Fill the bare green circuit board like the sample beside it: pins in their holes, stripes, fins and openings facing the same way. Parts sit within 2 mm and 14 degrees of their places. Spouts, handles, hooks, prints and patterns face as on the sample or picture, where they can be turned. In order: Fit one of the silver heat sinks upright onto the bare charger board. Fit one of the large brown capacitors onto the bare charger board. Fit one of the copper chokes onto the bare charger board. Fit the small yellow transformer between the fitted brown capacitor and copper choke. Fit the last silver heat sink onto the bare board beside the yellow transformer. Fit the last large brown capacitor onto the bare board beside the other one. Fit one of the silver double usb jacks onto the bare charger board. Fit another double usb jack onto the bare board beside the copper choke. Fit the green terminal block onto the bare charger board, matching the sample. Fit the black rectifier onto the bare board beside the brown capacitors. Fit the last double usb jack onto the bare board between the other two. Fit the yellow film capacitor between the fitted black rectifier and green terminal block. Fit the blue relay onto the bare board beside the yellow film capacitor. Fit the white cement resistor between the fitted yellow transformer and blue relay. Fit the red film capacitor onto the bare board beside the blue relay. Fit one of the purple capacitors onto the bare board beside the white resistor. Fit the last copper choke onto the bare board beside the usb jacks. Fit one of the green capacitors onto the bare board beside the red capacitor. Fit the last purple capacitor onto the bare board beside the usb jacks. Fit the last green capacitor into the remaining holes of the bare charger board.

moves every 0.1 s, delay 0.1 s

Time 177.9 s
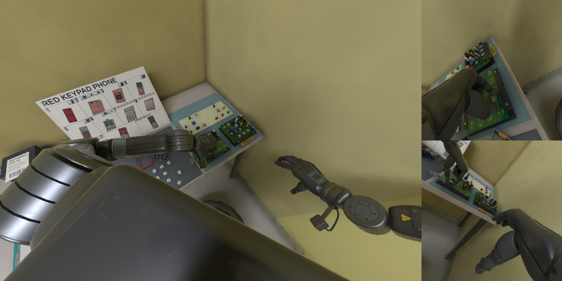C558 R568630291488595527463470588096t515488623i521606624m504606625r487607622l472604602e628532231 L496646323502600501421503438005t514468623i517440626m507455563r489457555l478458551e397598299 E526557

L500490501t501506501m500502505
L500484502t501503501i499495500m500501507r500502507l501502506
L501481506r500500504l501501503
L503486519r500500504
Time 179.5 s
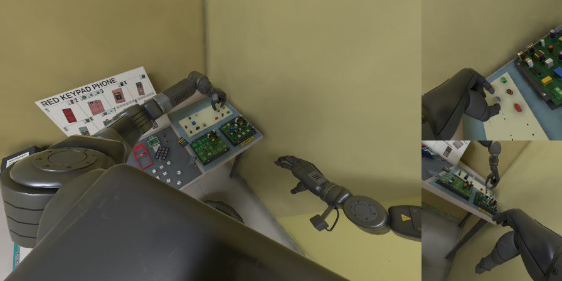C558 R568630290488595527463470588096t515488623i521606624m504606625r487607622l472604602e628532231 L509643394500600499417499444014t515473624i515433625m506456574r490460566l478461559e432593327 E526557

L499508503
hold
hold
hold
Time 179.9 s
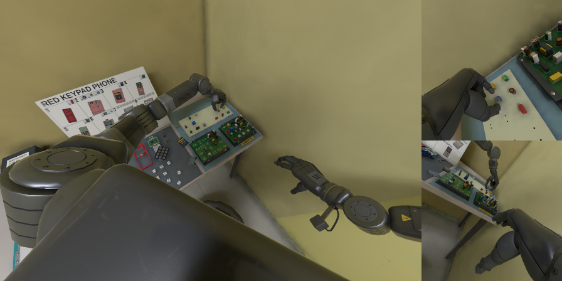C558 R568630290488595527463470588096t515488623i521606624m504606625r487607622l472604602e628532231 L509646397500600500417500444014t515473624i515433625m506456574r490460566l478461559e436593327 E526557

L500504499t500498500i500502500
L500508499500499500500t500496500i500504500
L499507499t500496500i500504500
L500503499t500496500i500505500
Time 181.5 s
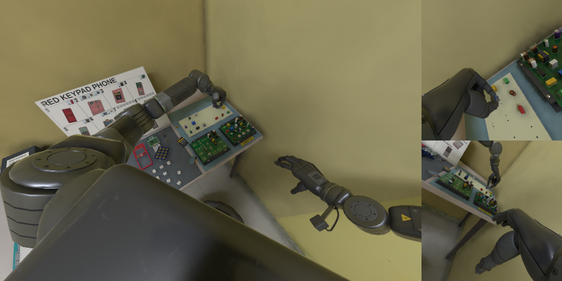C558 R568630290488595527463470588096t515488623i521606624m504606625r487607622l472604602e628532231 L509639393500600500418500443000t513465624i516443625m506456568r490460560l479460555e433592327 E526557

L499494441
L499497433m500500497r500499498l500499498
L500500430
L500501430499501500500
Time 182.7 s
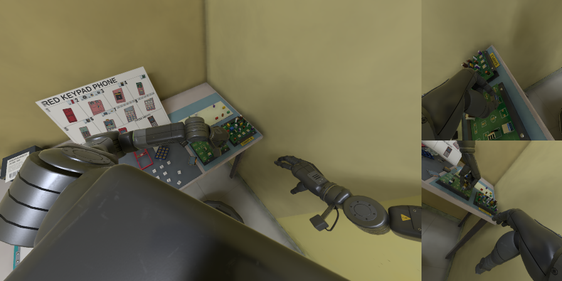C558 R568630291488595527463470588096t515488623i521606624m504606625r487607622l472604602e628532231 L509644332500600500417500444001t514464624i516443625m506455562r490458556l478458551e411602308 E526557

hold
hold
L499500501500496498500
L499501501500492496500
L499502500500494497500
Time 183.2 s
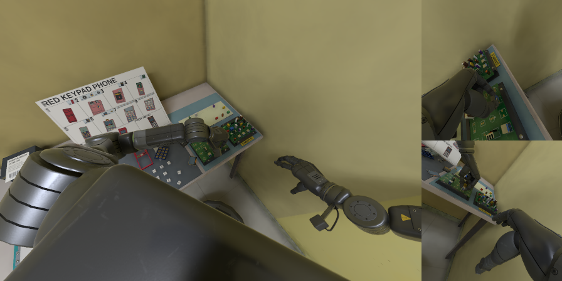C558 R568630291488595527463470588096t515488623i521606624m504606625r487607622l472604602e628532231 L509645332502600500420501441001t514464624i516443625m506455562r490458556l478458551e410603307 E526557

L499504499
L500505500t509465482i508534480r499499500
L500505500
L500506500
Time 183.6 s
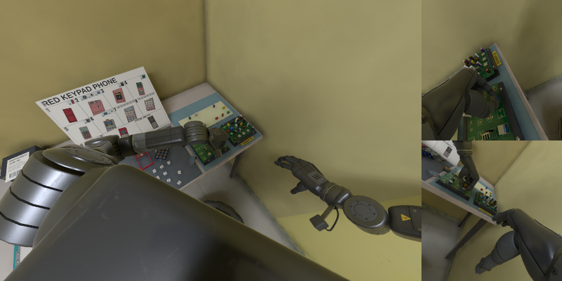C558 R568630291488595527463470588096t515488623i521606624m504606625r487607622l472604602e628532231 L509647332503600500422503438001t516465624i516443625m506455562r490457556l478458551e410604305 E526557

L500507499
L500507499
L500509499
hold
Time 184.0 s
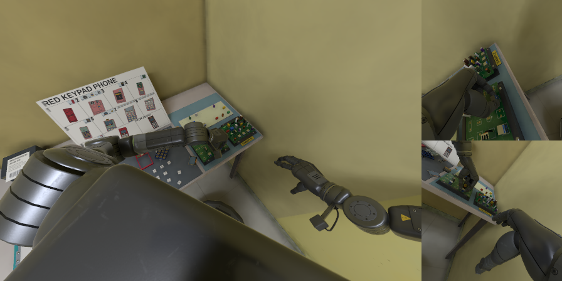C558 R568630291488595528463470588096t515488623i521606624m504606625r487607622l472604602e628532232 L509647332504600501422503438001t517465624i516443625m506455562r489457556l478458551e410605305 E526557

Lt504464482i508534480
L500507499
L500504499
L500502499
L500501499
hold
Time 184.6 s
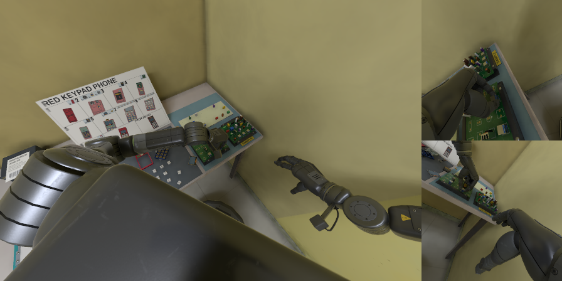C558 R568630291488595528463470588096t515488623i521606624m504606625r487607622l472604602e628532231 L509647332504600500422503438001t516465624i516443625m506455562r489457556l478458551e410605305 E526557

L500501499
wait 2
L500500499t502481493i504519492
L500499500t500499500i500501500
L500499499500500500500t500501500i498499500
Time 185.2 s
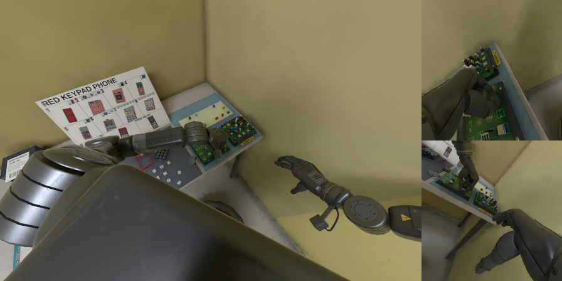C558 R568630291488595527463470588096t515488623i521606624m504606625r487607622l472604602e628532231 L508647332503600500422503438002t515465624i521443626m506455562r489457556l478458551e410605305 E526557

L501499498t500501500i495499500
L500498499t501501499i499499499
L500497500t501502499i499498499
L500494501t501508500i499492499m500501504r500502503l501502502
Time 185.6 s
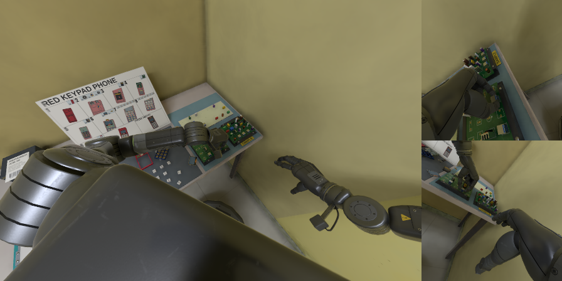C558 R568630291488595527463470588096t515488623i521606624m504606625r487607622l472604602e628532231 L509647331503600500422503438006t515468624i516440625m506455562r489457556l478458551e410605305 E526557

L500490501t500506501r501503504l500501503
L500484502t499504501m500501508r500502507l501502505
L501481507m500500505l500500504
L505485522500501501500i500500501m500499504r500500504l500500502
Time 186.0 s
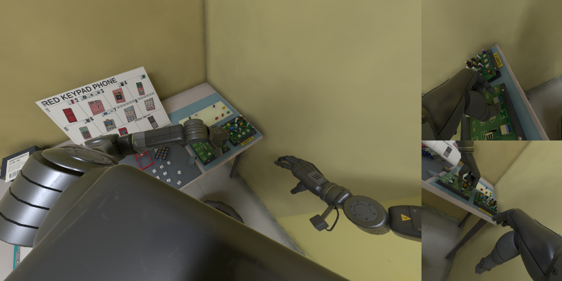C558 R568630291488595527463470588096t515488623i521606624m504606625r487607622l472604602e628532231 L509641332503600500422503438015t515474624i515432625m506456569r490460562l478460555e410603308 E526557

L509493537m500500502l500500502
L513498553500502501500i500501500m500500502r500500502
L515499563500503501500m500500502
L516499567m500500502l501500501
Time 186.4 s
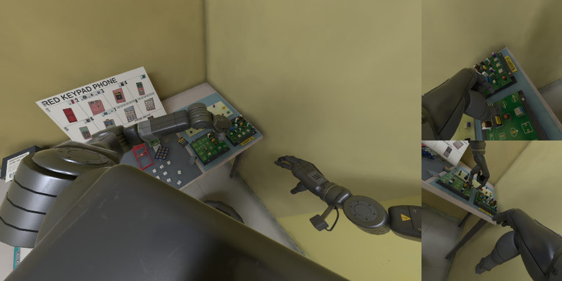C558 R568630291488595527463470588096t515488623i521606624m504606625r487607622l472604602e628532231 L513639351501600500420501440015t515474625i515432625m507456572r490460565l478460558e420600317 E526557

L516500568500502500500
L515503566501503500500m500500501
L515506563501503501500l500501501
L512512550
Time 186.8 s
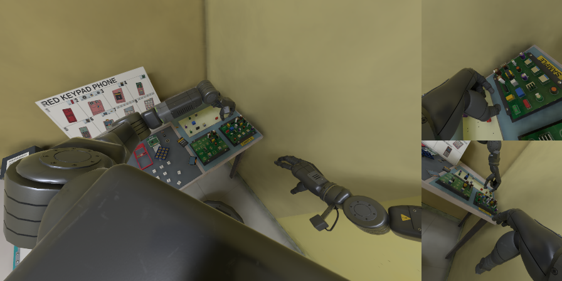C558 R568630291488595527463470588096t515488623i521606624m504606625r487607622l472604602e628532231 L519639377501600499418500442015t515474625i515432625m507456573r490460566l479460559e432597324 E526557

L508516536501501500500
L504514519
L501507506
L499503500
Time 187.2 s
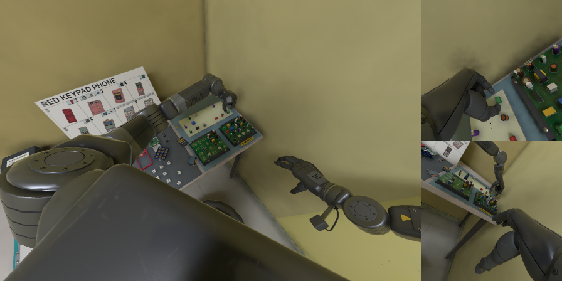C558 R568630290488595527463470588096t515488623i521606624m504606625r487607622l472604602e627532231 L523645393500600499417499444015t515474625i515432625m507456574r490460566l478461559e446594328 E526557

hold
hold
hold
hold
hold
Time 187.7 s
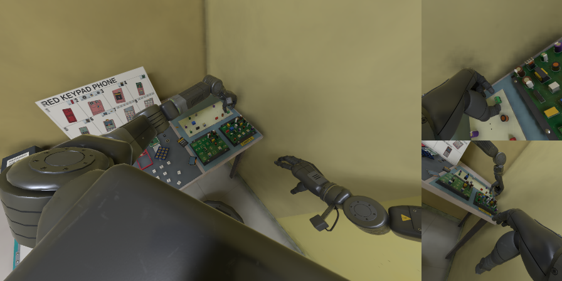C558 R568630290488595527463470588096t515488623i521606624m504606625r487607622l472604602e628532231 L523646394500600500417500444015t515474625i515432625m507456574r490460566l478461559e446594328 E526557

hold
L498499499
hold
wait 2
L500504499t500494500i500504500
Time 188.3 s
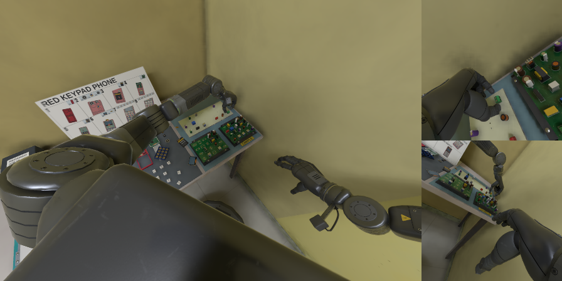C558 R568630290488595527463470588096t515488623i521606624m504606625r487607622l472604602e628532231 L523646393500600500417500444015t515474625i515432625m507456574r490460566l478461559e446594328 E526557

L500508500
L500507500t500494500i500504500
L500504500t500495500i500504500
Lt500495500i500504500
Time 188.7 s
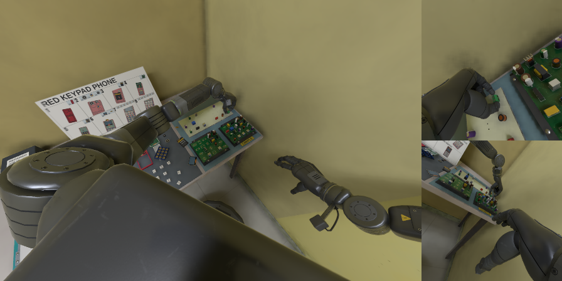C558 R568630290488595527463470588096t515488623i521606624m504606625r487607622l472604602e628532231 L523649394500600500417500444007t515468625i515437625m507456574r490460566l478461559e447595328 E526557

Lt500500499i501505500
Lt500501499i501505500
Lt500495499i500503499
Lt501489498i501505498m500500499r500500498l500499499
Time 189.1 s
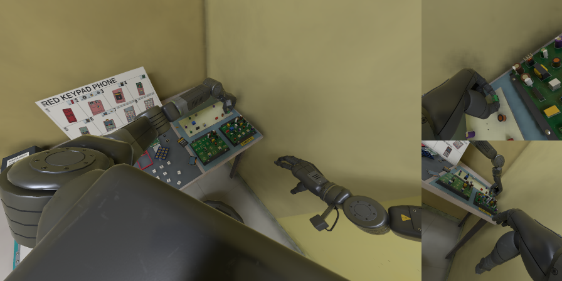C558 R568630291488595527463470588096t515488623i521606624m504606625r487607622l472604602e628532231 L523650394500600500417500444005t515468624i516441626m507456574r490460566l478461559e447595328 E526557

L499498499t501484496i501508497m500500497r500500497l501500497
L499494499i502510497r500500497l501499497
L500488499t501488496m500500497r500500497
L499479498501503500500i502511496m500500497r500500497l501499498
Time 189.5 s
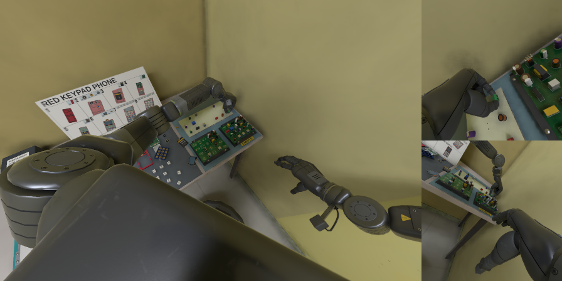C558 R568630290488595527463470588096t515488623i521606624m504606625r487607622l472604602e628532231 L524647394500600500417500444002t515465624i516439626m507456571r490460562l479460556e447595328 E526557

L496475496500506500500t502489497i501512496m500500497r500500497l500500498e490489506
L491480491500514500500m500500497r500500497l500500498
L487488485500523500500
L484495480500530500500i502511496m500500497r500499497l500499498
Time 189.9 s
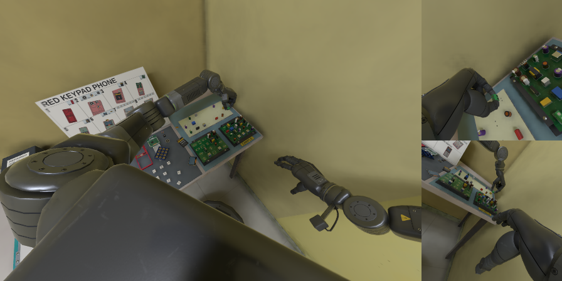C558 R568630290488595527463470588096t515488623i521606624m504606625r487607622l472604602e628532231 L521640391500600500409500458002t515465624i516440625m507456567r490460559l479460554e443592329 E526557

L483497478500534500500
L482499477499536500500m500500497l500499498
L481499477499537500500
L481499477499537500500m500499498r500499499l500499499
